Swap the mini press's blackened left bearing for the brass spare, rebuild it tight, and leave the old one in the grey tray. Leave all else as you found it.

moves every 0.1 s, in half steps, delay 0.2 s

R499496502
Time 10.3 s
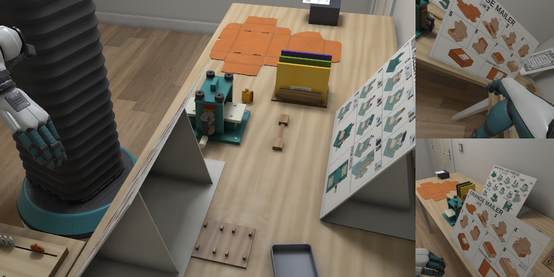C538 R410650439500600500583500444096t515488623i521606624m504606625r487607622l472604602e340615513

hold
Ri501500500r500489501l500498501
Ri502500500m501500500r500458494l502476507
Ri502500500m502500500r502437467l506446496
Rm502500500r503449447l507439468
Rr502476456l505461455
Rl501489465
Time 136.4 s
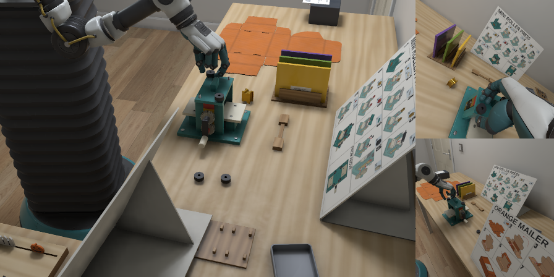C538 R502646513500600502579501439030t515524624i524569625m506570625r490540565l479539560e412629543

R498498501498612501500t500505500i500495500m499496501
R496502501499612502500t500505500i500495500m499502501
R498498501499586502500i500494500m500502500
R497500503499544502500t500501500i500499500m500499500
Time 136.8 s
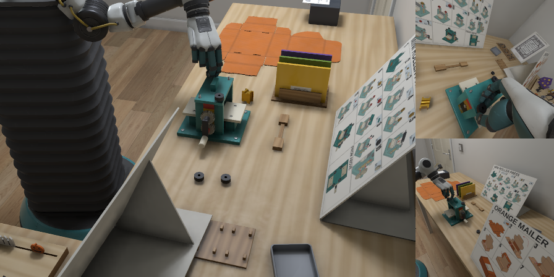C538 R502646513501600501508501400019t515529625i524563626m506564626r490540565l479539560e426620549

R497500503499486502500t502508497i499497498m500494498l500500499
R497500503500430500500t502515495i499494497m500491497r500500497l500500497
R495498503500398500500t502519493i498491496m500490496
R496496501500388500500t501517494i499491497r500500497
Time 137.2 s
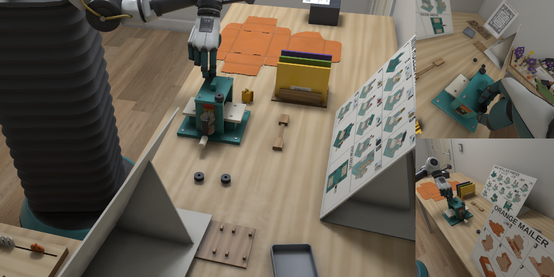C538 R502646513500600501492501400016t515531624i524562625m506564625r490540565l479539559e425621550

R498496499500388500500r500500497l501501498
R499498502501388498500t497517494i498490497m500494497l501501498
R501498502501388498500r500500497l501501498
R499496502501390498500t496517494r500501497l500500498
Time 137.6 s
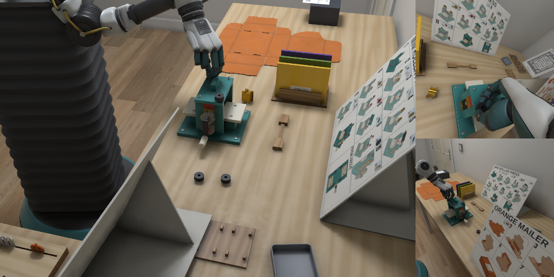C538 R501646513499600500568501426014t519533624i524562625m506562625r490540561l479540556e411630542

R499496502502392501500
R500496500502394501500r500501498l500500498
R500496500502390501500
R500496500502388499500
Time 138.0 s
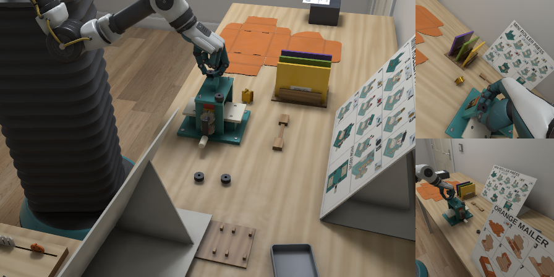C538 R501646513499600500600501498015t516532624i523561625m506563625r490540558l479540553e406629522

R502496501502388499500i499492498r499501499l500501499
R502496501502390501500
R501496502502390501500
R501496502502392501500r500501499l500501499
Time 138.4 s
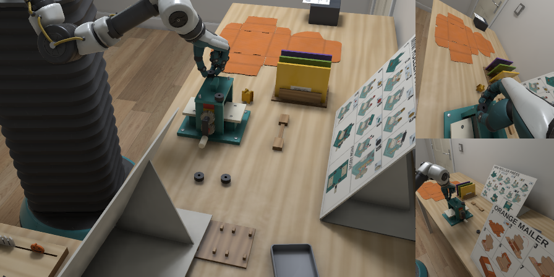C538 R501646513499600499576501565015t515532624i523560625m506563625r490541557l479541552e411622510

R501494502502406501500t499510497i499495499m500496499
R501492504502444501500t500502500i500499500m500499500r500500501l500499500
R501490504502496501500t500498500i500502500m500502500r500499501l500499501
R501492502500552500500t499497500i500504500m500504500
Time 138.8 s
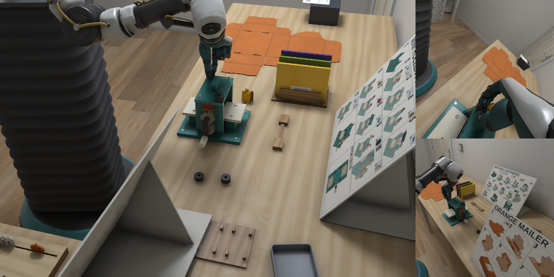C538 R501646513500600499505501600016t516531624i524561626m506563625r490542556l478542551e430609513

R499494502500592500500t499496500i500508500m500507500r500500501l501500501
R495496503500608500500t499495499i500508499m500504500r500500502l500500503
R497496503500610500500t499496500i500505500m500502500r500499506l500499503
R499496504500610500500t500498500i500501500l500499502
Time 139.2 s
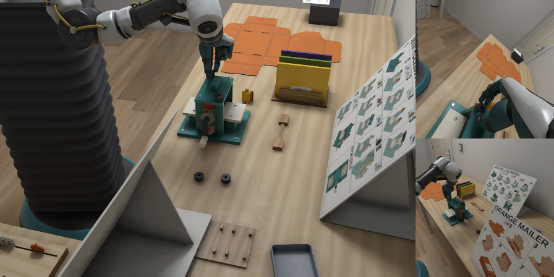C538 R502646513499600499547501588026t516527624i524567626m506568625r490541558l478541552e416618508

R499496504501610498500r500500503l501498503
R499498504501608498500r500500502l501499503
R499498502498608499500r500500502l501499503
R499498502498608501500r500500502
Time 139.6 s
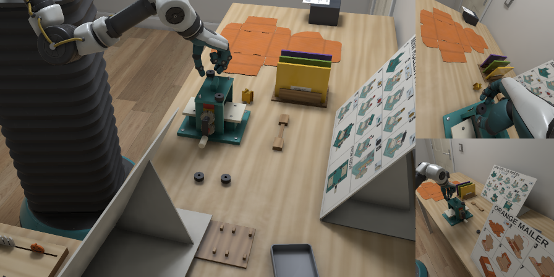C538 R501645513500600501597500526030t515524624i524569625m506569625r490540563l478539556e406628519

R499498502499608502500r500500502l500500502
R499498502498610501500
R499498502497612503500t500505500i500495500m500496500
R499498504499610504500
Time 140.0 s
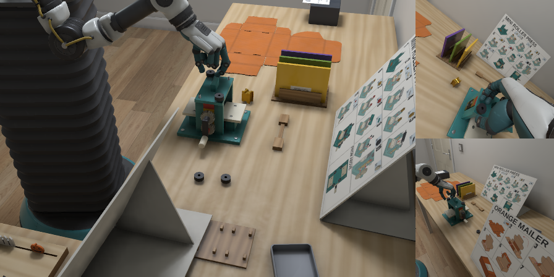C538 R501645513500600502591500458030t515524624i524569625m506569625r490540565l479539559e408631535

R499498504499612504500i500495500m500496500
R498500501497614503500t500504500i500495500m499501501
R498500501498604501500t500504500i500495500
R498498501499568502500i500495500
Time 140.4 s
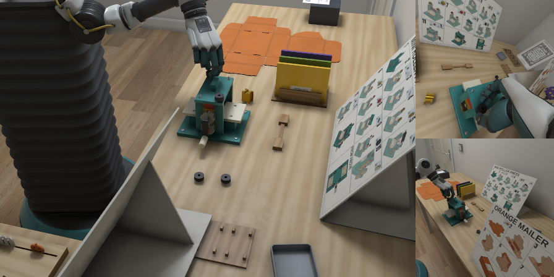C538 R502646513501600501519501402021t515529624i524564625m507565625r490540566l478539560e423622549

R497500503499522502500t500502499i499498499m500498499
R497500503500462500500t501508497i499496498m500495498r500500498l501501498
R495500503502412501500t502514495i498494497m500493497r500500497
R495498503500392500500t502517494i498491497m500492497l501501497
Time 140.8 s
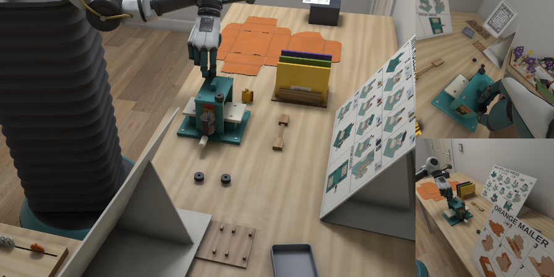C538 R502646513500600500483500401017t515531624i524561625m506565625r490540566l478539559e427619550

R498498501500388500500t500516495r500500497
R498498501500386500500r500500497l500500498
R499498502501386498500t496515495i499489497m501497499l500500498
R499498502501388498500m500495498r500500497l500500498
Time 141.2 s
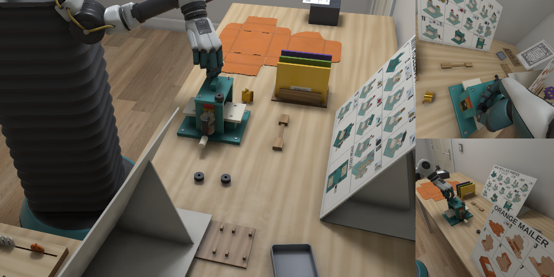C538 R501646513499600501558501419014t519533623i523562625m506561624r490540562l479540556e413629545

R499498502500390500500
R499498502500392500500t498516495i498492497r500501497l500501498
R499498502502390499500
R500498500502388499500
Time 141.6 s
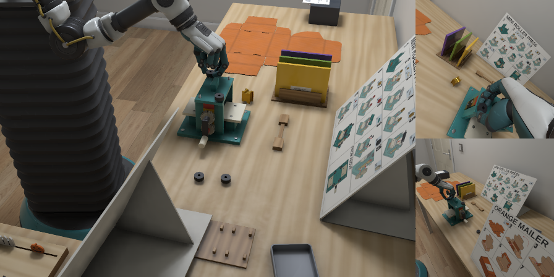C538 R501646513499600500599501486014t516532624i524560625m506563624r490540559l479540554e406630525

R500498500502390501500r500501498l500501498
R500498500502388501500
R502498501502386499500
R502498501502388499500r499501499
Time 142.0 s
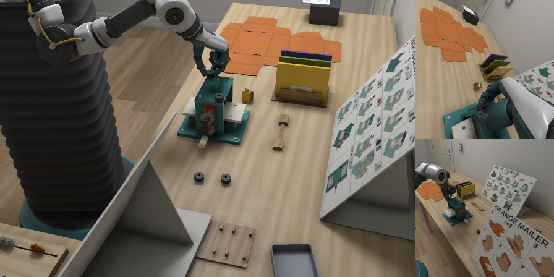C538 R501646513499600499578502562015t516532624i523560625m506563624r490542557l478541552e413621509

R501496502502392499500t499515495i499493498
R501494504502420501500t499507498i500497499m500498499r500501500
R503492505502460501500t500499500i500501500m500501500r501499500
R501492504t500497500i500502500m500502500
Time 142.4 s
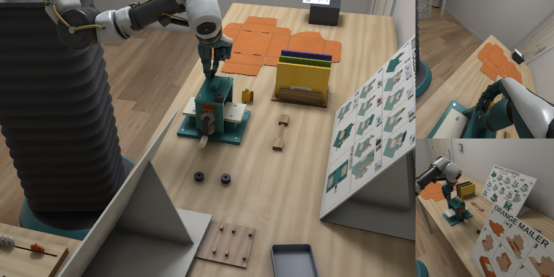C538 R501646513500600499510501599015t516532624i524560625m506563624r490542556l478542551e430609512

R499492504501496498500t499496500i499504500m500505500
Rt499496500i500504500m500504500
Ri500503500m500502500
R499496502500502500500i500504500m500501500r500500502l500499501
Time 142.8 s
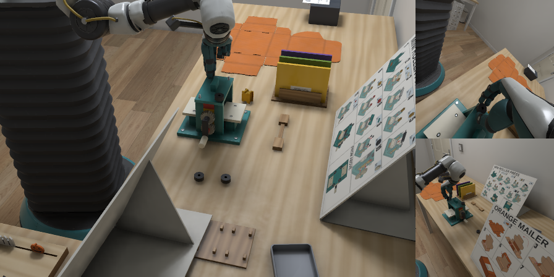C538 R501646513500600500500500600022t516528624i523563625m506566624r491541556l478542551e431608513

R499496502498532499500t499499500r500499504
R498498501498574499500i500503500m500501500r499501505l501498505
R496498501500600500500t499499500m500501501r499499506l501499504
R496496501500608500500l501498504
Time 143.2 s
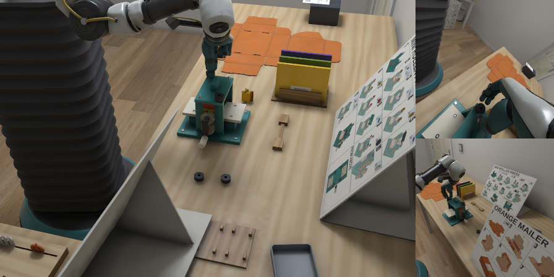C538 R502646513499600499517501599027t516526624i523568625m506568624r491541559l478541552e425613510

R497496503501610498500r500498503l501499503
R498496506501612498500r500500502
R501496504500610500500r500500502l500500502
R501498504498608499500
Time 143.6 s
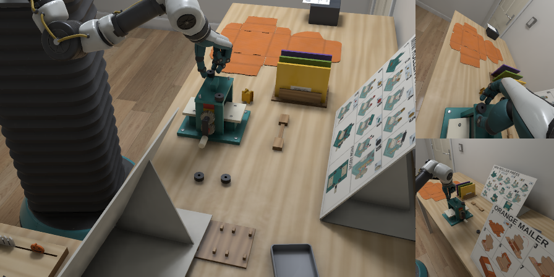C538 R501646513499600500583501556029t515525624i524569625m506569625r490540564l479539557e408624512

R499498502498608499500l500500501
R498498501498606499500l500500501
R498498501498606501500
R499498504497610503500
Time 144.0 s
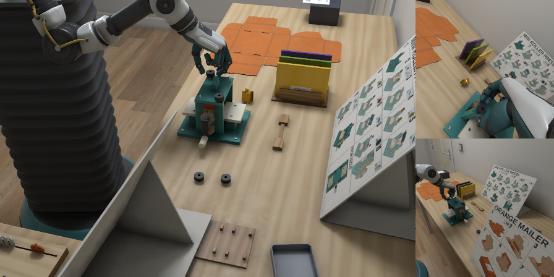C538 R502645513500600502598500478029t515525624i524569625m506569625r490540566l479539559e407631532

R499498504497612503500t500504500i500496500m500495500
R499498504498612501500
R498498501498612501500i500496500m500496500
R496502501499612504500t500503500i500496500m500501500
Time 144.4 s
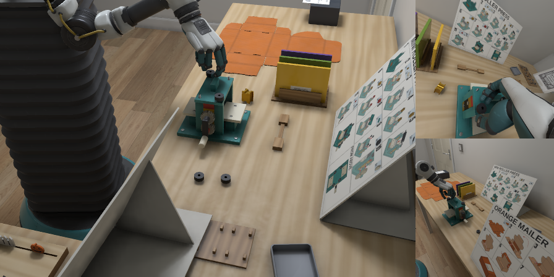C538 R502645513501600502551501414025t515527624i524567625m507565625r490540566l479539559e417626548

R498498501499592502500t500503500i500496500m500501500
R497498503499552502500i500496500
R497498503499498502500t500499500i500496500
R497498503499440502500t500502500i500499500m500498500
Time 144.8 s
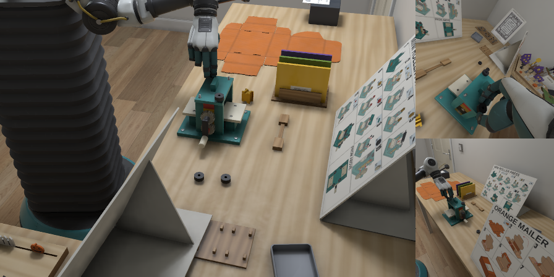C538 R502646513501600501486501401020t515529624i524563625m507565625r490540566l479539559e428618549

R497498503500402500500t501507499i499497499m500496499r500501498l500501498
R497498503500390500500t501512497i499495498m500494498r500500497l501500497
R498498501500388500500t500513496i499493497m500494497l501501497
R499498502500386500500t499514496i499491497r500500497l501501497
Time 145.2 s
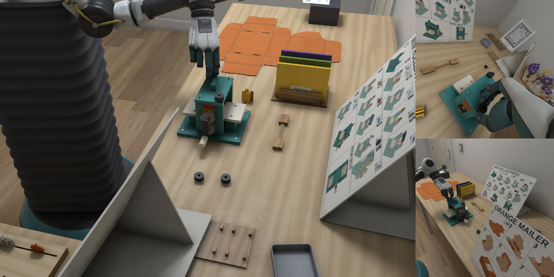C538 R502646513500600501528501404017t516531624i524562626m506564625r490540565l478539558e418626548

R500498500500386500500t498515495i498490497m500495498r500500497
R500496500501392498500m499493497l500500498
R499496502502392499500t500516495r500500497l500500498
R499496502502392499500l500500498
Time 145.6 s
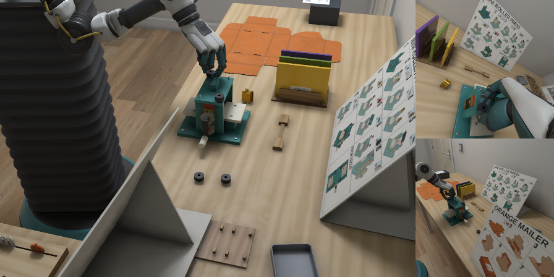C538 R501646513499600500590501456015t516531624i524561625m506563625r490540561l479540555e408631534

R500496500501390498500
R500496500500390500500i499493497m500495498r500501498l500501498
R500496500502390501500
R502496501502388501500
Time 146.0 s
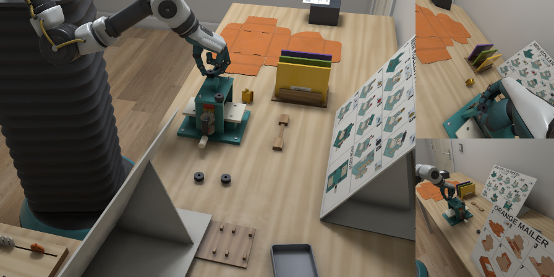C538 R501646513499600499594501534015t516531624i523561625m506562624r490540559l479540553e408625513

R501496502502388499500t499516494r500501499l500501499
R501496502502390499500
R501494502504400501500t499511497i499494499m500496499
R501492504502436501500t500503500i500498500m500499500
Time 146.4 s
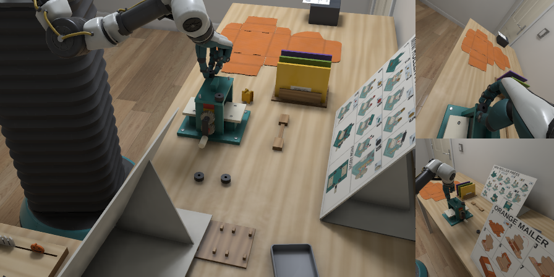C538 R501646513500600499538501592015t516532624i523561625m506562624r490541557l478541551e423614510

R501490504500484500500t500498500i500501500m500501500r500499501l500499501
R501492504500542500500t500497500i500503500m500504500
R499494502500586500500t499496500i500505500m500505500
R496496501500604500500i500504500
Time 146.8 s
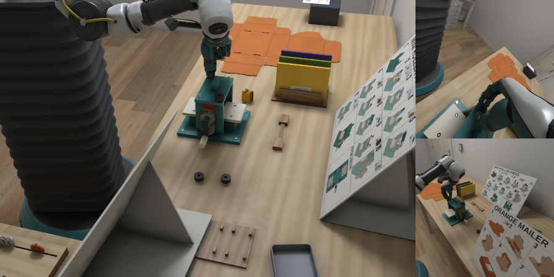C538 R502646513500600499508501600019t517529624i524562625m506563624r490541557l478541551e427611511

R495496503500610500500t499498500r500500501l501500501
R499496504501612498500t499498500i500502500m500501500r500500504
R501496504501610498500i500502500m500501500r500499504l501499505
R501498504500608500500i500502500r500498503
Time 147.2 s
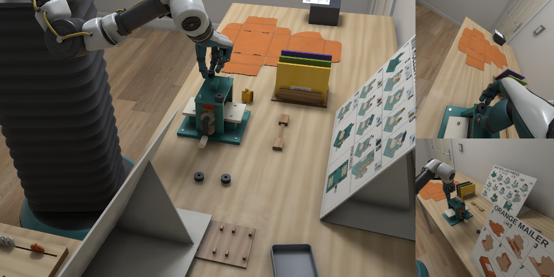C538 R501646513499600500576501565026t516526624i524567625m506568625r490541558l478541552e410623510

R499498504498608499500m500501501r500499503l500499503
R499498502498608501500l500500502
R498498501498606501500l500500502
R499498502498608501500r500500502
